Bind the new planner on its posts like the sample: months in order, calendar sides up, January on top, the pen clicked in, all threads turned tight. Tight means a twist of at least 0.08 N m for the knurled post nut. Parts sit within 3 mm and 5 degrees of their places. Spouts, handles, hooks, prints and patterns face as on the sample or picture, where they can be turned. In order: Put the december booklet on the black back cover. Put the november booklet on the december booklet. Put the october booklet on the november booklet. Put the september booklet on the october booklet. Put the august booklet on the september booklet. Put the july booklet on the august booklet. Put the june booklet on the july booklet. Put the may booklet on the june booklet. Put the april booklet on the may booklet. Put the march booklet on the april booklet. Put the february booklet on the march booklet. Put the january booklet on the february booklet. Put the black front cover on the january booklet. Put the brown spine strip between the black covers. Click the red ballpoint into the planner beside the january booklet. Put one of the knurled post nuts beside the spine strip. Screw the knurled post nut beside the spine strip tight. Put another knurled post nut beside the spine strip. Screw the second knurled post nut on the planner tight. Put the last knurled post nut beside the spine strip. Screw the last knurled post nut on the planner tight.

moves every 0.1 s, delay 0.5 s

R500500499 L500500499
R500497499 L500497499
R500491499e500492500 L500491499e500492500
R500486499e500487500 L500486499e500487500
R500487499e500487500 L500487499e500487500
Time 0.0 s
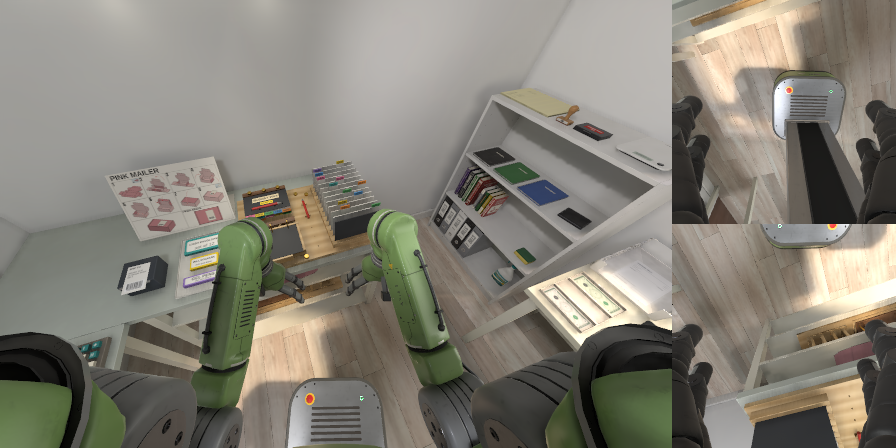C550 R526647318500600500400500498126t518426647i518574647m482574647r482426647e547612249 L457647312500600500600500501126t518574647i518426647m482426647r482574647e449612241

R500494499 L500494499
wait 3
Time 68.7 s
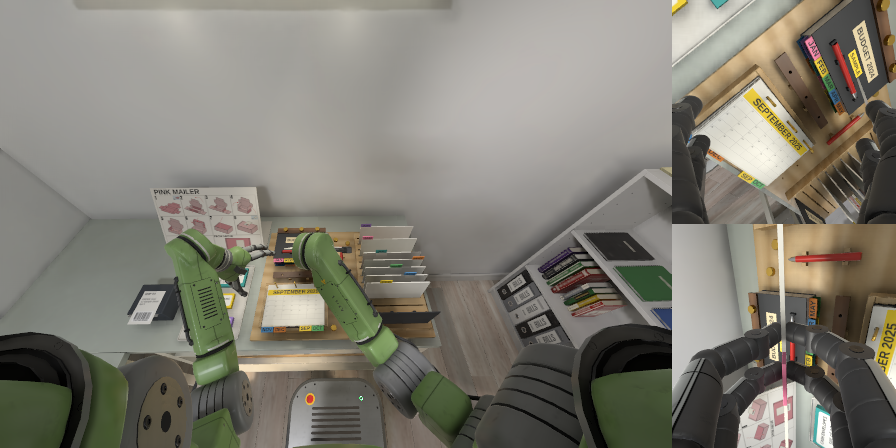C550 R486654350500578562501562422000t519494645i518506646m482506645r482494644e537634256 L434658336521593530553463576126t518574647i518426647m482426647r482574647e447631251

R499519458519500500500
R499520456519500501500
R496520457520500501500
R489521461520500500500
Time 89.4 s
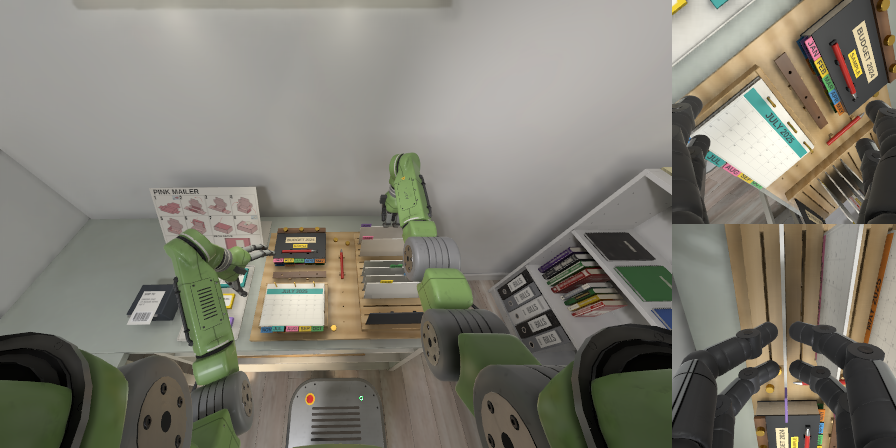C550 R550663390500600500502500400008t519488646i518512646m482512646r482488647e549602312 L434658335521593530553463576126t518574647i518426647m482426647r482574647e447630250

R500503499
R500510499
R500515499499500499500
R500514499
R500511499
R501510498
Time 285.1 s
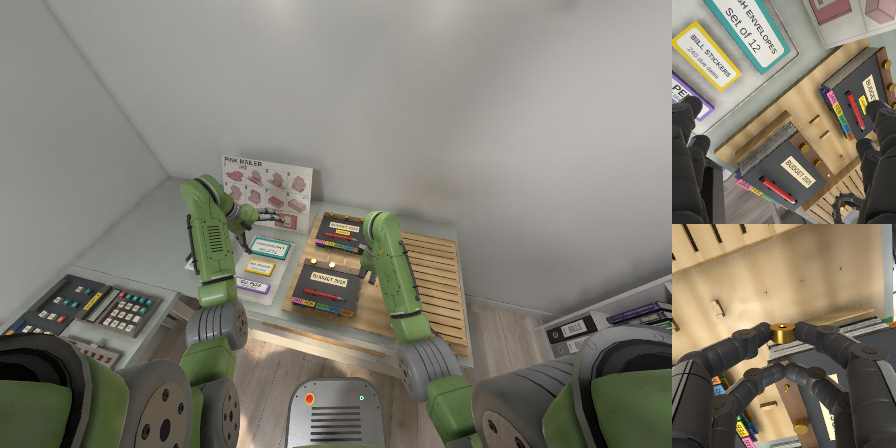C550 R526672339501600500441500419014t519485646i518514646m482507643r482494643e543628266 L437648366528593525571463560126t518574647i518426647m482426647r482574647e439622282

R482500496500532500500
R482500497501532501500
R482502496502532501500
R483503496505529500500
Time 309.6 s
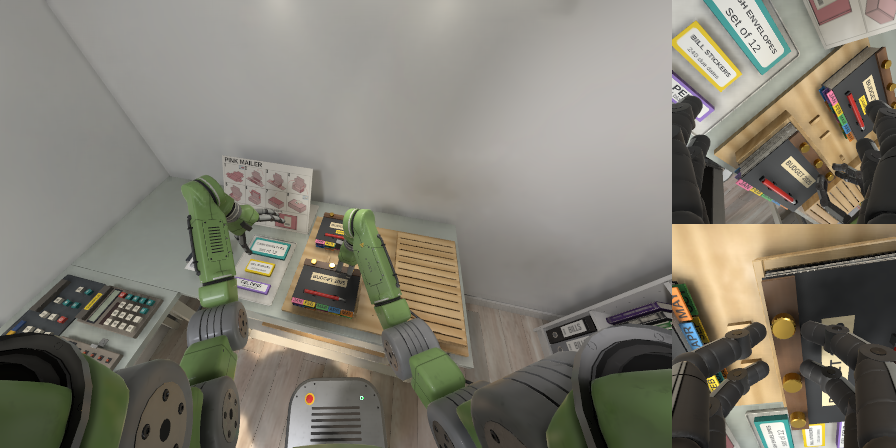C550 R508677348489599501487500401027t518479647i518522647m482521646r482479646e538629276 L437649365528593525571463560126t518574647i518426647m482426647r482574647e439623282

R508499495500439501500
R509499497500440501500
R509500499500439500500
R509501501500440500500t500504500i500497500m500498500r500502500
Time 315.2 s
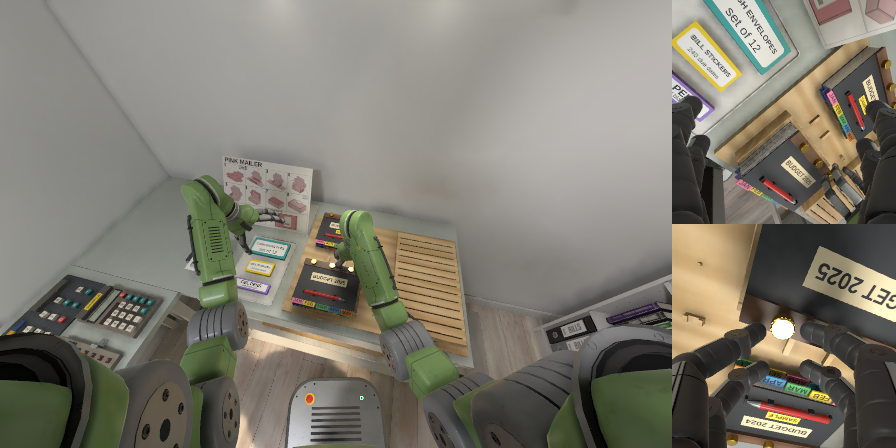C550 R511677352497599510407500464026t519479646i518521646m482521646r482479647e538633275 L437649365528593525571463560126t518574647i518426647m482426647r482574647e439623282

R501500491500440500500t500502500i500498500m500498500r500503500
R503502492500447501500t500505500i500495500m500495500r500505500
R503504493500458500500r500505500
R501502497500489500500t500505500i500495500m500495500r500505500
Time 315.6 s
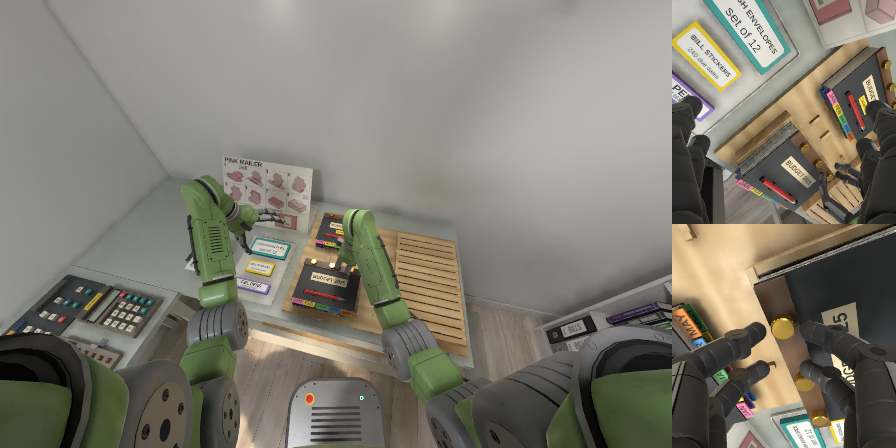C550 R508677349490599503469500405026t519479646i518521646m482521646r482479647e538631276 L437649365528593525571463560126t518574647i518426647m482426647r482574647e439623282

R499500502500521500500t500505500i500495500m500495500r500504500
R499499505500543500500t500503499i500496499m500496499r500504499
R499499506501552500500t500506497i500491496m500492496r500508496
R501500507501555500500t500508496i500487494m500490495r500511495
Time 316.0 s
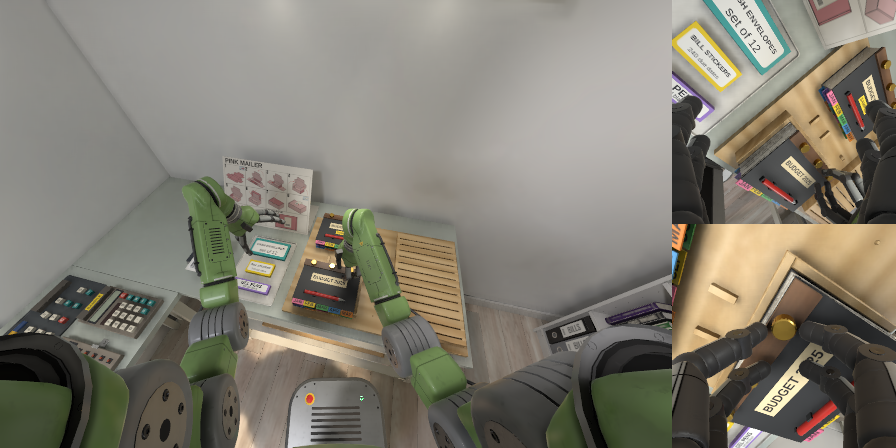C550 R508679346490599495541499409023t519481646i518520646m482520647r482481647e538628276 L437650365528593525571463560126t518574647i518426647m482426647r482574647e439624282

R502500507500556500500
R504499506500556500500t500509497i500487495m500494498r500507498
R505499506500556500500
R506499505500556500500
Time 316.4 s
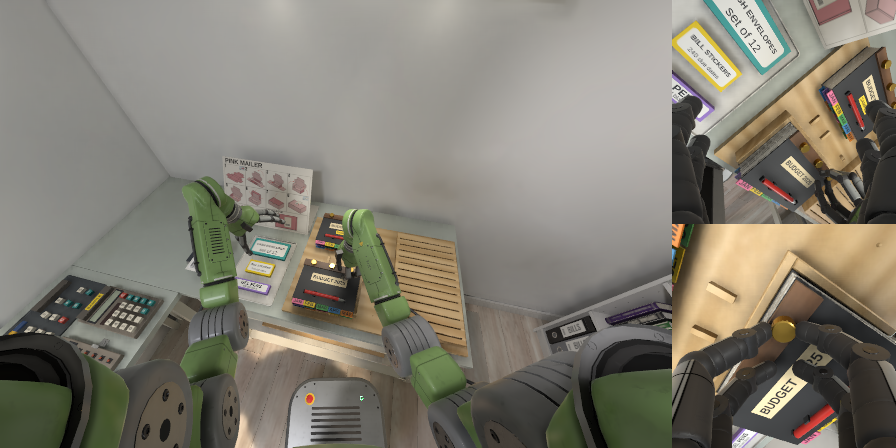C550 R508679347490599497517499401016t519484647i518516647m482513646r482487646e538630276 L437650365528593525571463560126t518574647i518426647m482426647r482574647e439624282

R507499503500556500500
R508499501501555500500
R508499500500554500500
R507499499500549500500
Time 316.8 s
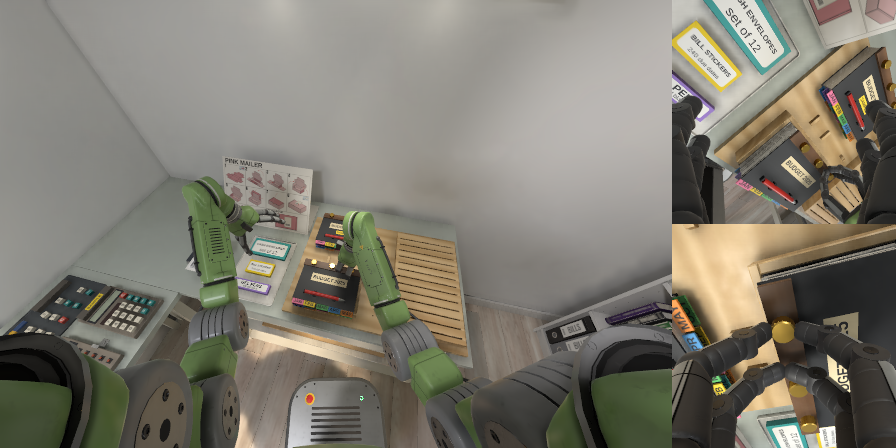C550 R509680350491599506441500420015t519484646i518515646m482507643r482494643e538633275 L437650365528593525571463560126t518574647i518426647m482426647r482574647e439624282

R506500499500541500500
R504500499500524500500
R502500498500509500500
hold
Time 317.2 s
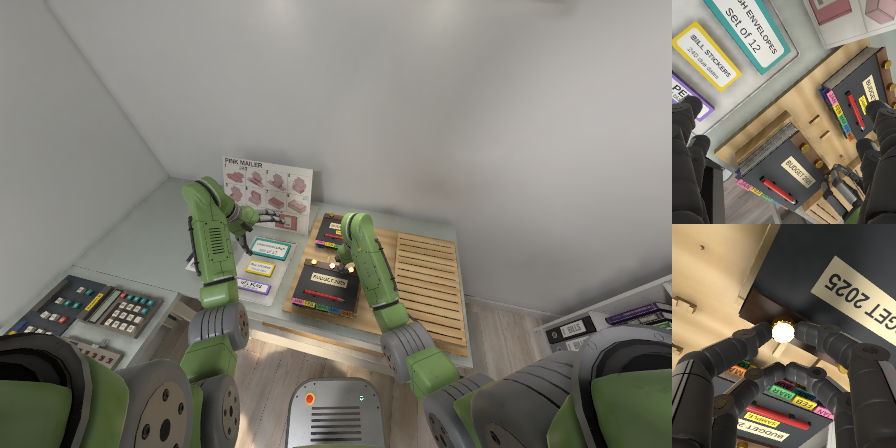C550 R512679352499599511401500487015t518485646i518515646m482507643r482494643e538635274 L437650365528593525571463560126t518574647i518426647m482426647r482574647e439624282

hold
R500499497500505500500
R501499496500511500500
R502499497500513500500
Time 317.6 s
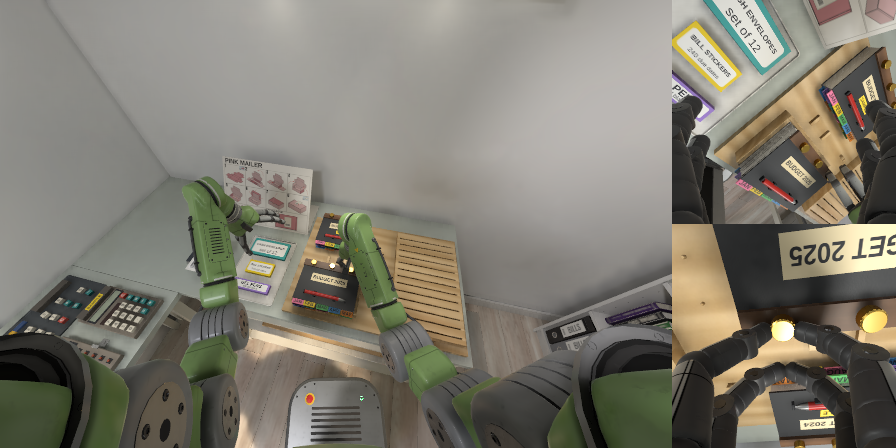C550 R514679352504599510406500533015t518484646i518515646m482507643r482494643e537635275 L437650365528593525571463560126t518574647i518426647m482426647r482574647e439624282

R502500497500513500500
R501500498500508500500
R501499498500503500500
hold
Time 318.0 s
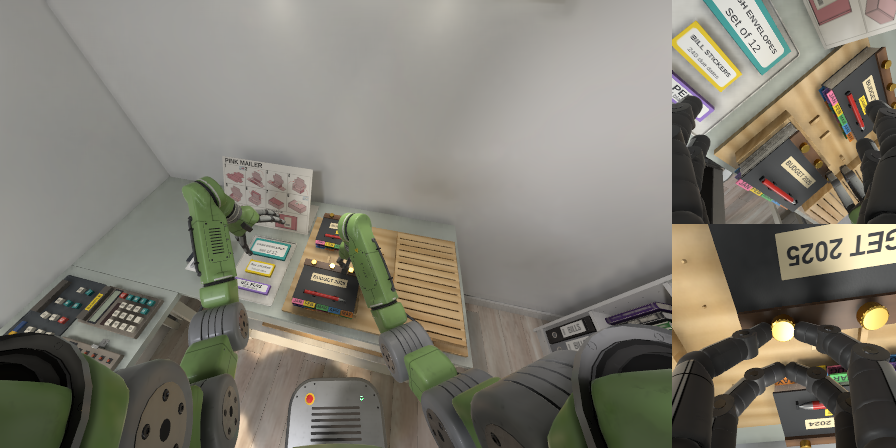C550 R514679352504599510408500539015t518484646i518515646m482507643r482494643e537635275 L437650365528593525571463560126t518574647i518426647m482426647r482574647e439624282

hold
R501500499500503500500t500512495i499484494m500492497r500507496
R501499499500508500500t500519491i499474488m500482491r500517491
R502499498500512500500t500524487i499467482m500476486r500523485
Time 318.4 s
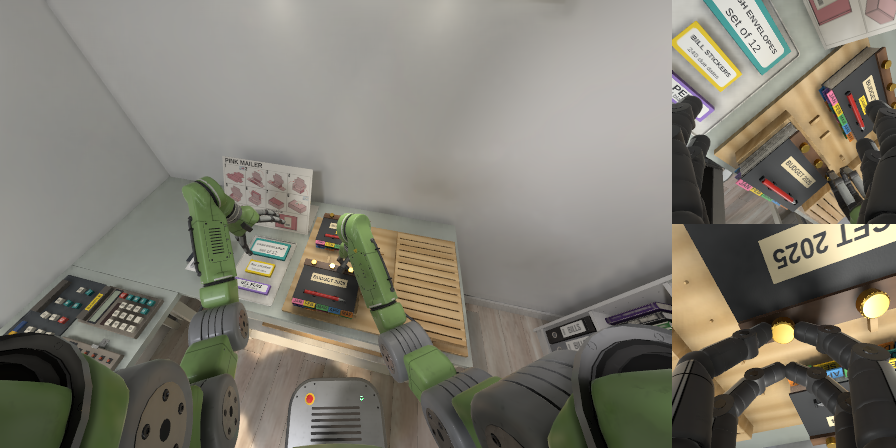C550 R515679351506599509415500552014t518485646i518515646m482507643r482494643e537635275 L437650365528593525571463560126t518574647i518426647m482426647r482574647e439624282

R503499498500515500500i499467482
R503499498500516500500t501525487i499467482m500476486r500524485
R503499498500517500500i499466482
R503499498500517500500i499466482
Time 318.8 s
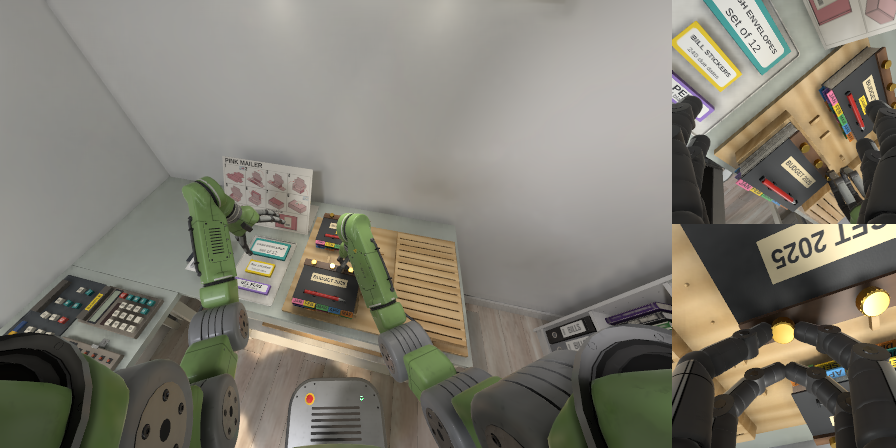C550 R515679351507599509418501557014t518485646i518515646m482506643r482495643e537635275 L437650365528593525571463560126t518574647i518426647m482426647r482574647e439624282

R502499498500516500500i499466482
R502499498500515500500i499466482
R502499498500514500500i499466482
R502499498500513500500i498466482
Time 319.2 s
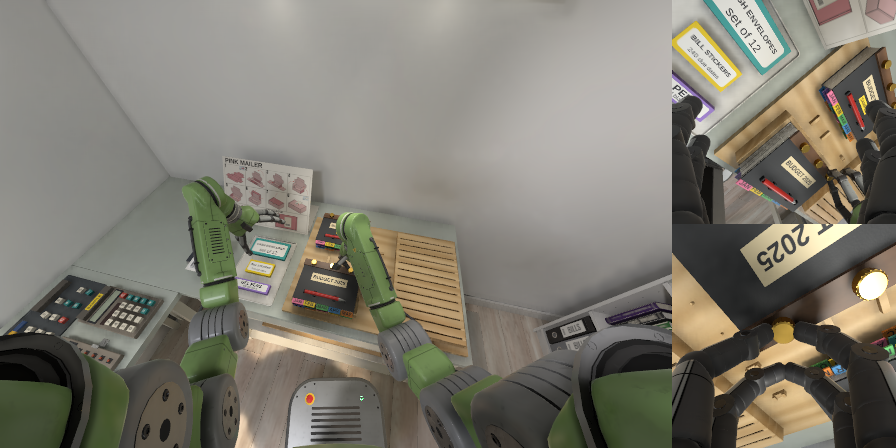C550 R516679351508599507432501574013t518486646i518515646m482505643r482495643e537635276 L437650365528593525571463560126t518574647i518426647m482426647r482574647e439624282

R502499498501510500500t500519491i499474487m500482490r500518490
R503500499501506500500t499506498i500491497m500493497r500507497
R503500499500503500500t499499500i500501500m500501500r500499500
R503499500t500498500i500502500m500501500r500499500
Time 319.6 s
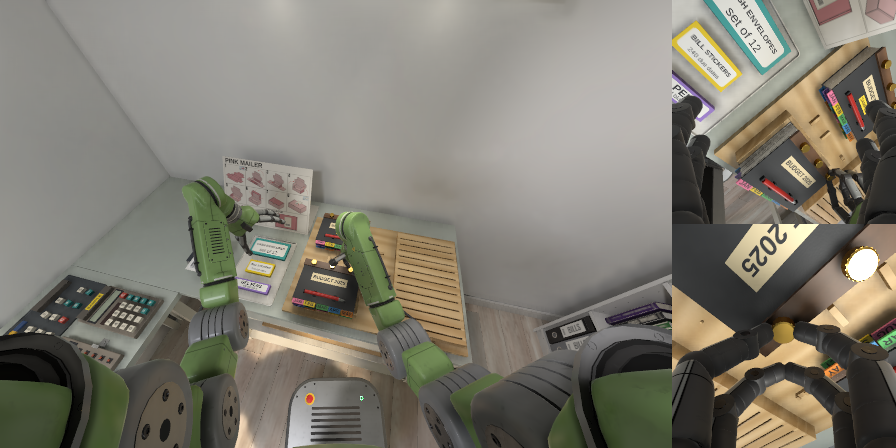C550 R516679350510599505450501586013t518486646i518515646m482505643r482495643e536635277 L437650365528593525571463560126t518574647i518426647m482426647r482574647e439624283

Rt500498500i500502500m500502500r500499500
Rt500498500i500502500m500502500r500498500
R501498499t500495500i500505500m500507501r500493501
R501494498499500502500t500494500m500510502r500489502
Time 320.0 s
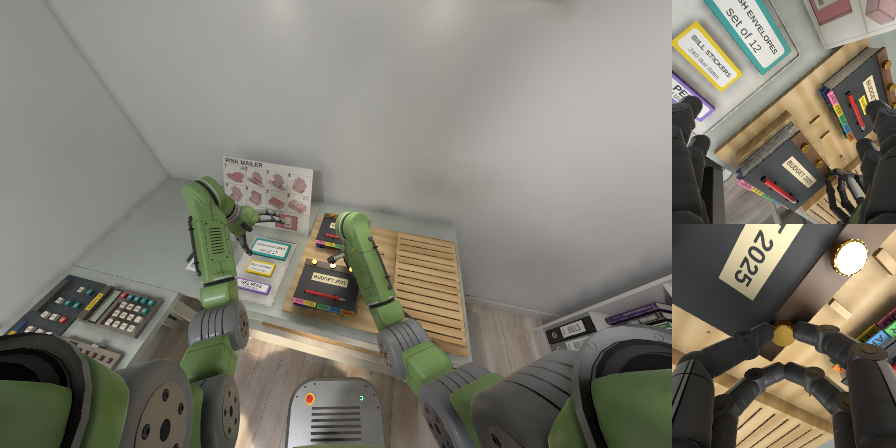C550 R516679350510599504459500591014t518485646i518515646m482506643r482494643e537635276 L437650366528593525571463560126t518574647i518426647m482426647r482574647e439624283

R501488498498500504500t500497500i500501500
R501481499498500506500t500494500i500505500m500512502r500488502
R502476499497500507500t500490500i500510500m500515501r500485501
R504470498498499505500t500485500i500516500m500519501r500482501
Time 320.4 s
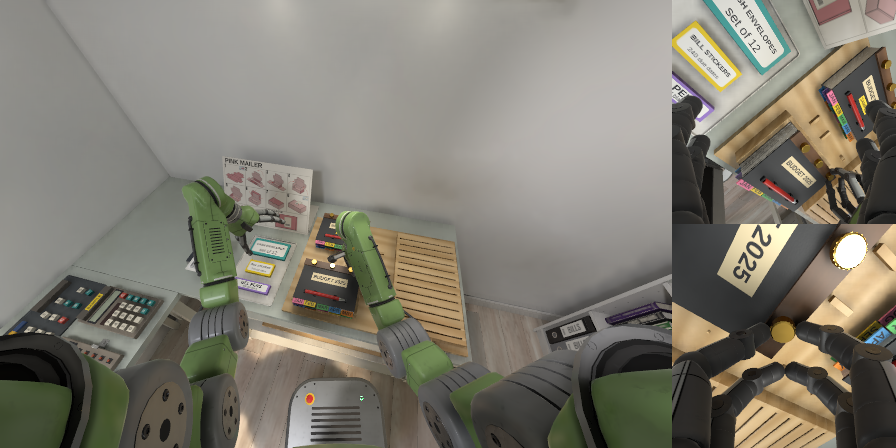C550 R517679350510599504459501591021t518481646i518518647m482509644r482491644e536635277 L437650365528593525571463560126t518574647i518426647m482426647r482574647e439624282

R507467494499496503500t500483500i500518500m500520501r500480501
R515473484499490501500i500514500
R524480475499484500500m500509500r500491500
R529484471499481500500
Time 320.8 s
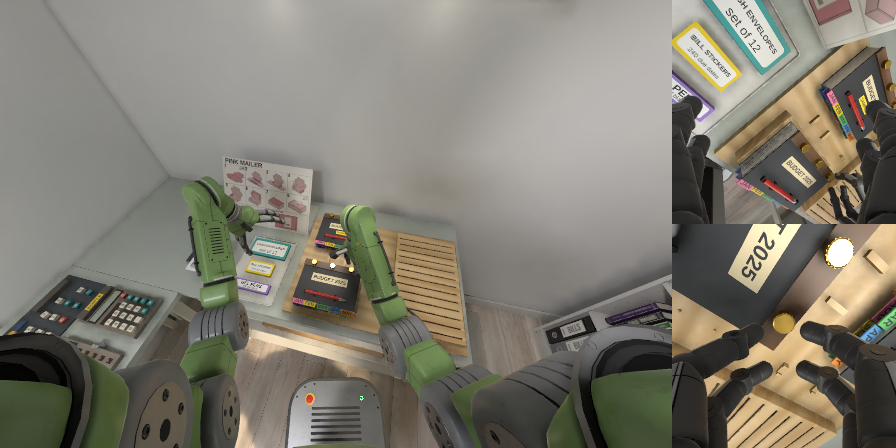C550 R517673350504600502459500591031t518476646i518522647m482520646r482480646e537634278 L437650365528593525571463560126t518574647i518426647m482426647r482574647e439624282

R530485470500480500500
R530486471500481499500
R529487472499481499500
R526488475499483499500
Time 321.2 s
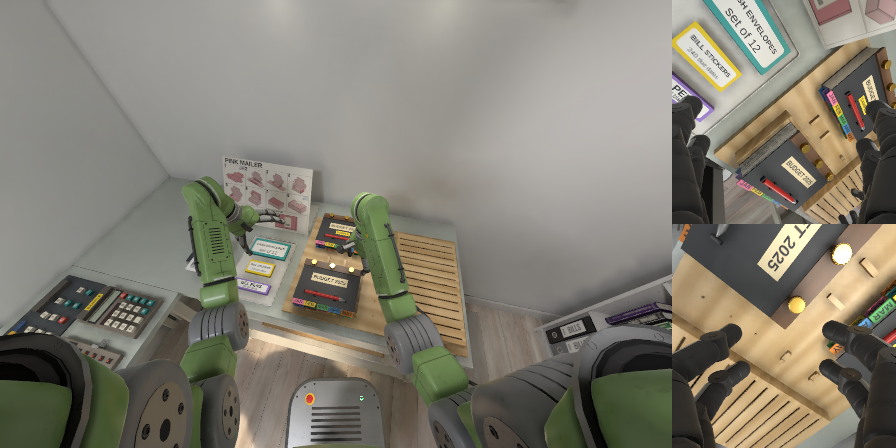C550 R523661344500600500447500585068t518457646i518541647m482541647r482459647e541626274 L437650365528593524571463560126t518574647i518426647m482426647r482574647e439624282

R522490478499485499500
R517493483499489499500
R512495488499492499500
R506497493500496500500
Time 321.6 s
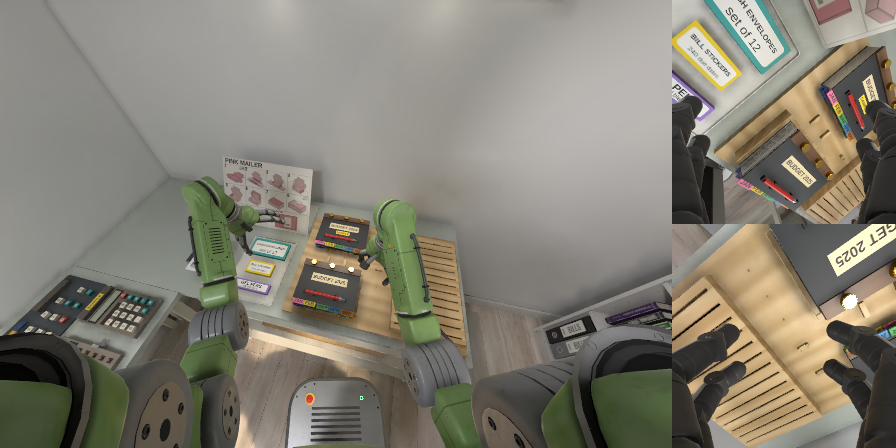C550 R533655334500600501428499570070t518457646i518542647m482543647r482457647e545622264 L437650366528593525571463560126t518574647i518426647m482426647r482574647e438624283

hold
hold
R500500499
hold
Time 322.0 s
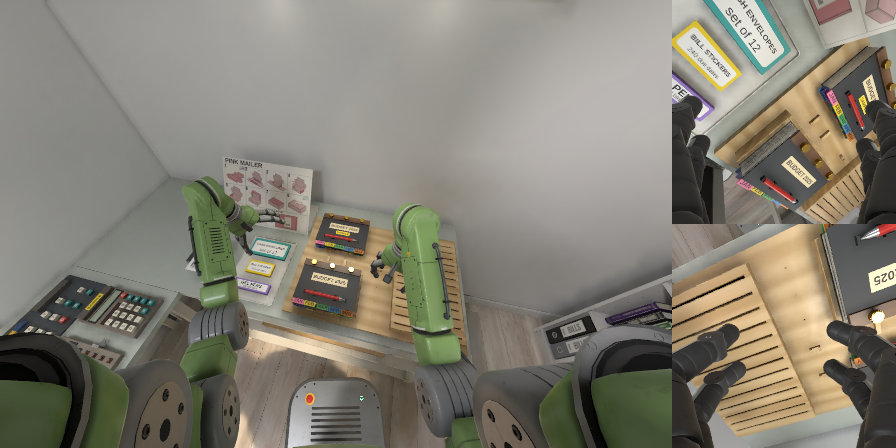C550 R541652326500600500416500555070t518457646i518543647m482543647r482457647e547617255 L437650366528593525571463560126t518574647i518426647m482426647r482574647e438624283

hold
hold
hold
hold
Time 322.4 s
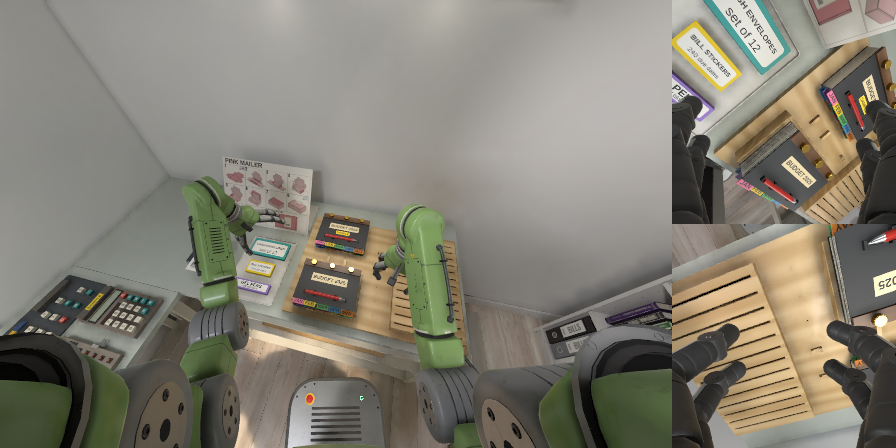C550 R542651325500600500415500553070t518457646i518543647m482543647r482457647e548616253 L437650366528593525571463560126t518574647i518426647m482426647r482574647e438624283

hold
hold
hold
hold
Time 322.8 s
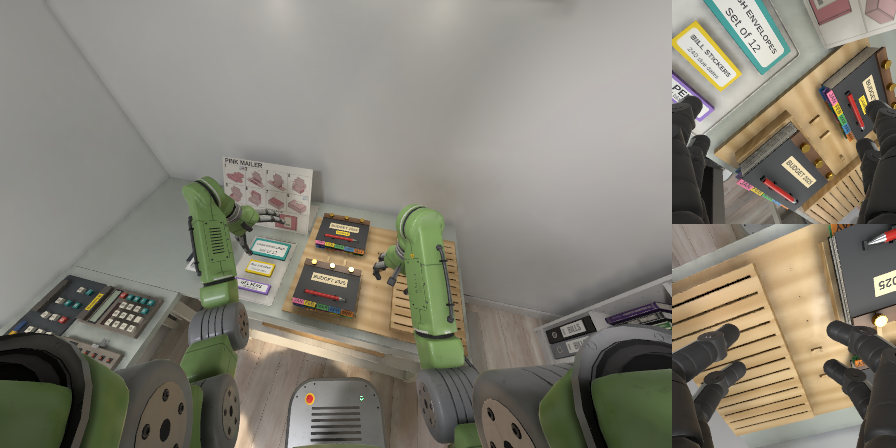C550 R542651325500600500415500553070t518457646i518543647m482543647r482457647e548616253 L437650366528593525571463560126t518574647i518426647m482426647r482574647e438624283

hold
hold
hold
hold
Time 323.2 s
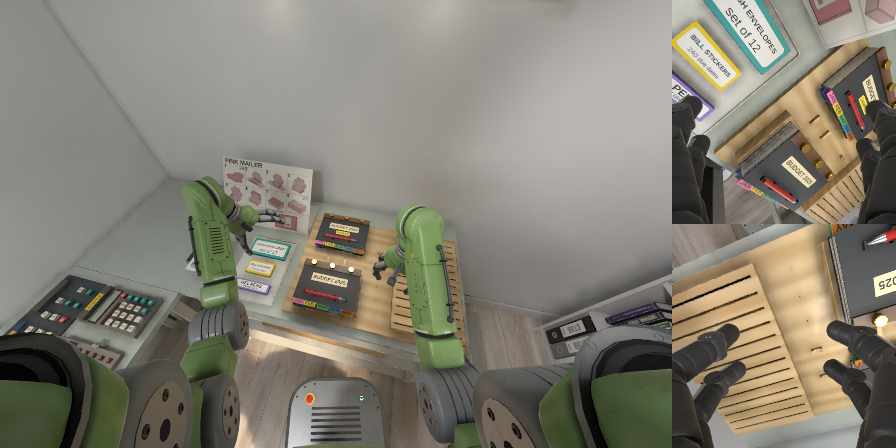C550 R542651325500600500415500553070t518457646i518543647m482543647r482457647e548616253 L437650366528593525571463560126t518574647i518426647m482426647r482574647e438624283

done
